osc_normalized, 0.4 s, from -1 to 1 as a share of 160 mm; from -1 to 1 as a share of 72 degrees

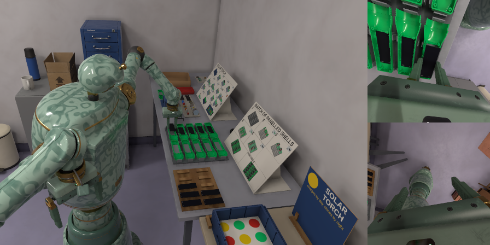R 237 -364 317, 1 1 -100, -43 -90 -1, 110. L 239 525 62, 0 1 -100, -91 -42 0, 31. Base. Camera 601 -789 895, -19 84 -51, 97 25 6

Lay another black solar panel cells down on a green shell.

[0.000, 0.000, 0.000, 0.000, 0.000, 0.000, -1.00, -0.001, 0.004, -0.077, 0.000, 0.000, 0.003, 0.54, 0.000, 0.000, 0.000]
